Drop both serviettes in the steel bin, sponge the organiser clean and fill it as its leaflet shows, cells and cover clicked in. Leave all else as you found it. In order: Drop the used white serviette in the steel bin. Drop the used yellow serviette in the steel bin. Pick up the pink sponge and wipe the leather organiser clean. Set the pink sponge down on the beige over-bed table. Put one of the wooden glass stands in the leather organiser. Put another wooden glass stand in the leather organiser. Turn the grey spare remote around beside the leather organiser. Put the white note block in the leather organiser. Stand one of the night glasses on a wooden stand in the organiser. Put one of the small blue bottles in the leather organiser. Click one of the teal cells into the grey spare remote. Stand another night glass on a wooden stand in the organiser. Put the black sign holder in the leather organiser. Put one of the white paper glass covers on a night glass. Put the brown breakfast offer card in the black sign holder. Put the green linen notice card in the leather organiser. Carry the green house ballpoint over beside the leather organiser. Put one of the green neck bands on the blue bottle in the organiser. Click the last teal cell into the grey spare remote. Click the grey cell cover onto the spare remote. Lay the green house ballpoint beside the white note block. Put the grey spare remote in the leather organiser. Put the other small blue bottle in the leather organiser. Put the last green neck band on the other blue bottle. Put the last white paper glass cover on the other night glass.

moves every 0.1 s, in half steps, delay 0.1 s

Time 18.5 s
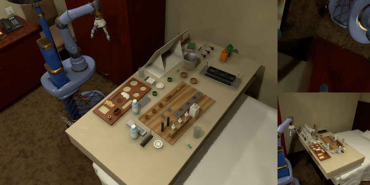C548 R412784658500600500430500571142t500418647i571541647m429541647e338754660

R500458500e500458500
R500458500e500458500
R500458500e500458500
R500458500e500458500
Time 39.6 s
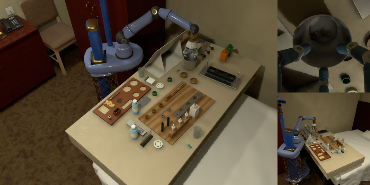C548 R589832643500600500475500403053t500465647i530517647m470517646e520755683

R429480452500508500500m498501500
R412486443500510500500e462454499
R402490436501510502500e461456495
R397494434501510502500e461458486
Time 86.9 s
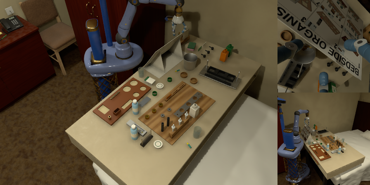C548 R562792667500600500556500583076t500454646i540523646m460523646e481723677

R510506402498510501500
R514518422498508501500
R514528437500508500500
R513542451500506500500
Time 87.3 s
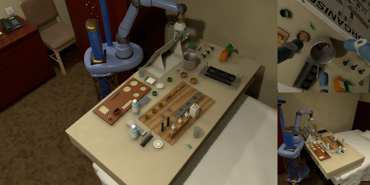C548 R564794648499600500561500579076t500454646i540523646m460523646e486725673

R512554458497504499500e528514499
R514566461497504499500
R516580461499504498500
R518592457500506500500
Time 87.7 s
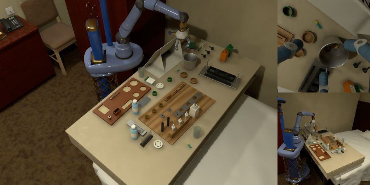C548 R567807639499600500564501577076t500454646i540523646m460523646e493728671

R520602452500506500500
R524604450499506498500
R524602450499506498500
R523594453
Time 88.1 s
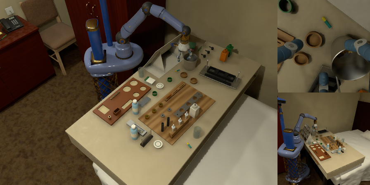C548 R571829628499600500567501574076t500454646i540523646m460523646e504736667

R520580461499504498500
R514558472
R510534483499502498500
R506514493
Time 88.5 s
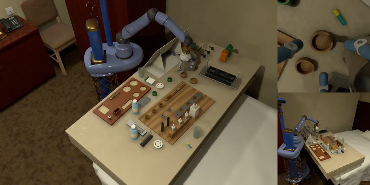C548 R575844621499600500569501572076t500454646i540523646m460523646e514746661

hold
R500500500
hold
R500502500
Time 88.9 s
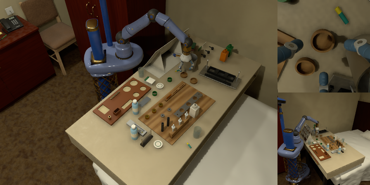C548 R576845620499600500569501572076t500454646i540523646m460523646e515747660

R500510500e505506507
R501524497499500498500
R503546497
R503562497
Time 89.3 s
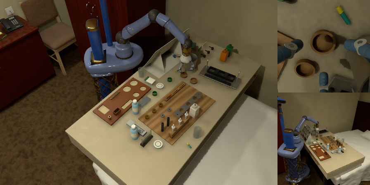C548 R576849619500600499569501572076t500454646i540523646m460523646e516748661

R503564497
R501556497501500497500
R500538500
R500520500
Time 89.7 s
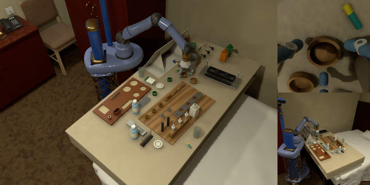C548 R576862619500600500569500572076t500454646i540523646m460523646e520754658

R500510500
hold
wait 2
Rt500505500i496497500m504498500
hold
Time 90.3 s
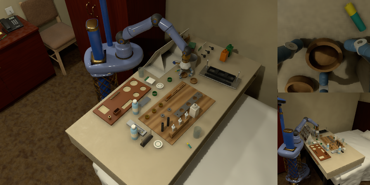C548 R576864619501600500569500572076t500454646i540523646m460523646e520756658

Rt500505500i496497500m504498500
Rt500505500i496498500m504497500
Rt500505500i496498500m504497500
Rt500505500i496498500m504497500
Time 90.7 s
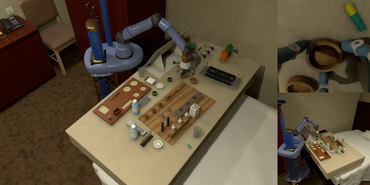C548 R576864619501600500569500572065t500460646i535520647m464521647e520756658

Rt500505500i496498500m504498500
Rt500500501i499500500m501500500
Rt500505499i493496498m507496498
Rt500511496i485491495m515491495
Rt500517494i480488492m521488492
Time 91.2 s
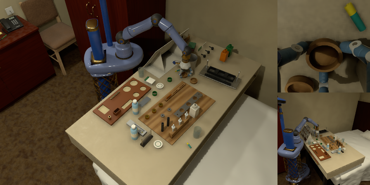C548 R576864619501600500569500572059t500463647i533519647m467519647e520756658

Ri481489493m520489493
hold
Rt500515496
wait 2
R498494501
R497488499
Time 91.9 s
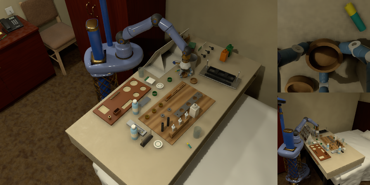C548 R576864619501600500569500572056t500465646i531518646m469518646e520756658

R495476493
R490464487
R475454474m519488493
R460452458501498502500
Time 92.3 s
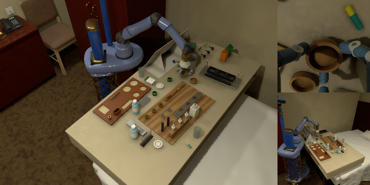C548 R575859618501600500569500572056t500465646i531518646m469518646e518753658

R442458442
R428468431500498500500e465466476
R417478429500498500500
R410486433
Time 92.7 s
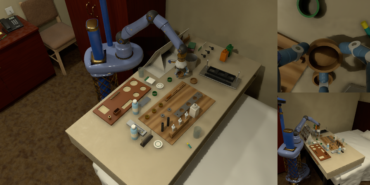C548 R563850606501600500568499573056t500465646i531518646m469518646e511745653

R402492436501496502500
R398492442
R395492454498498501500
R390492463498498501500
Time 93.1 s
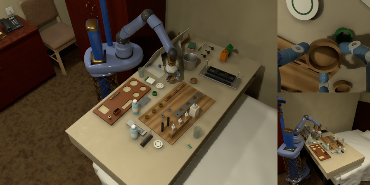C548 R543848593501600501567499574056t500465646i531518646m469518646e502739646

R386494473501496502500
R388496483501496502500e454472494
R387498495e452472501
R387500506501498502500e449472503
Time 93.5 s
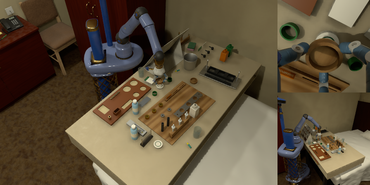C548 R518847587501600500565499576056t500465646i531518646m469518646e491732643

R386502513501498502500e448474505
R387506521499498503500
R391510530499498503500
R393512536501496502500
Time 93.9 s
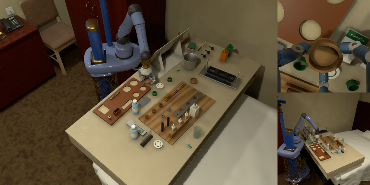C548 R494848590501600500564500577056t500465646i531518646m469518646e479726644

R407510536
R425510533
R448508525
R467506514t500515495i482489494m518487493
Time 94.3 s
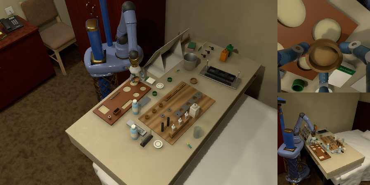C548 R474850598501600500562499578056t500465646i531518646m469518646e469722646

R484502507
hold
R500500500
hold
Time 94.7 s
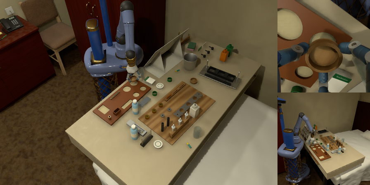C548 R469851600500600500562500578056t500465646i531518646m468517646e467722647

R502502499
R502510499
R501522497
R501530497498500501500
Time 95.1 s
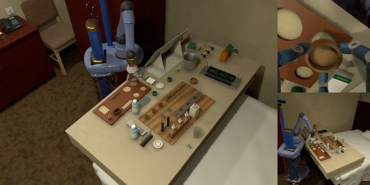C548 R470852600500600500562500578056t500465646i531518646m468517646e468722646

R504530498
R502522499
R500512500m519489493
R500506500
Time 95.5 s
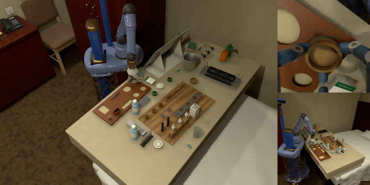C548 R470858599499600500562501578056t500465646i531518646m468517646e471725640

hold
hold
hold
hold
R500500500
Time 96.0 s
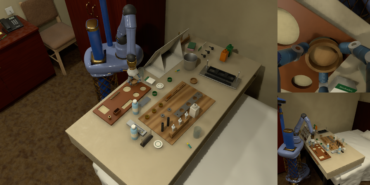C548 R470859599499600500562501578055t500465646i531518646m468518646e472725640

R498502501
R498506501
R500506500
R500504500
hold
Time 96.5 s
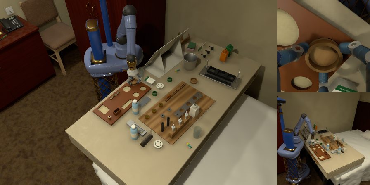C548 R470860599499600500562501578055t500465646i531518646m468518646e472725639

hold
hold
Rt500508498i491494498m510494498
Rt500499500i499500500m501500500
Ri501500500m499500500
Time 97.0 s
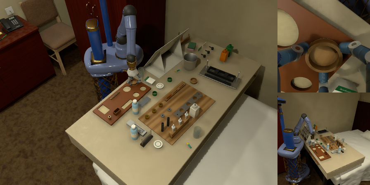C548 R470860599499600500562501578056t500464646i531518646m468518646e472726639

Rt500499500i501501500m499501500
Rt500499500i501501500m498501500
Rt500498500i502501500m498501500
Rt500492500i507504500m494504500
Ri506503500m495503500
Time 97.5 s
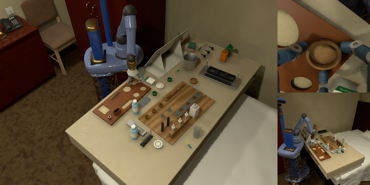C548 R470860599499600500562501578062t500461646i534520646m465520646e472726639

hold
hold
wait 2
R500494500
R504488500500498500500i501501500m499501500
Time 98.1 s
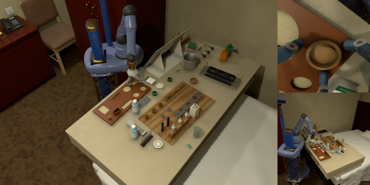C548 R470860599499600500562501578074t500455646i539522646m461522646e472726639

R518480501500496500500
R533474501500492500500
R557468501500486500500
R579466501500482500500
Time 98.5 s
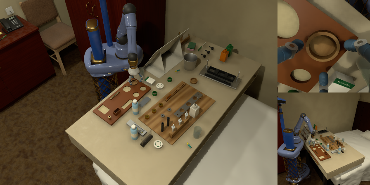C548 R474856600500600500560501580075t500455646i539523646m460523646e472724643

R597470501500480500500
R608474503500476500500
R613476503502474499500e539508514
R615478502501474497500e542512510
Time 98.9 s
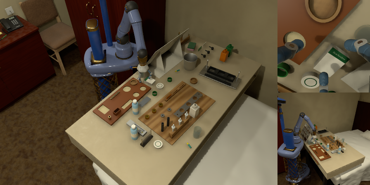C548 R493849600499600499547501588075t500455646i540523646m460523646e476724648

R615482502501476497500
R615482502499476498500
R615484502499474498500
R615488504501474497500
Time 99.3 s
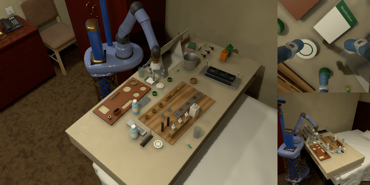C548 R518845600499600499530501595075t500455646i540523646m460523646e486727650

R615492502501474497500
R614494501499474498500
R616496502499474498500
R615498502501476497500e560550491
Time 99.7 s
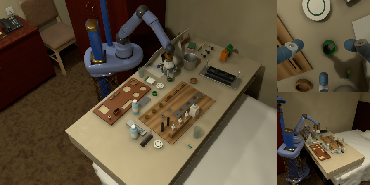C548 R543843600499600499510501599075t500455646i540523646m460523646e497734648

R614502501501476497500
R616506502499474498500
R614508501499474498500
R613510499500476496500
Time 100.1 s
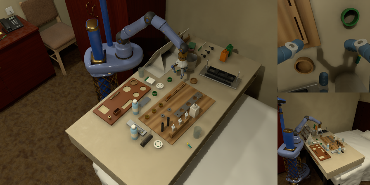C548 R568843601499600500492500600075t500455646i540523646m460523646e510746646

R600512498500478496500
R582510497501482497500
R557508497499488498500
R536506497498492496500
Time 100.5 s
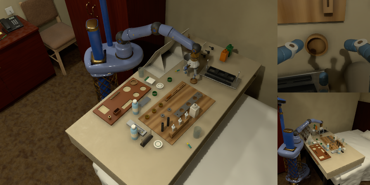C548 R590845601499600500475500597075t500455646i540523646m460523646e521766641

R517502499
hold
hold
R499500498
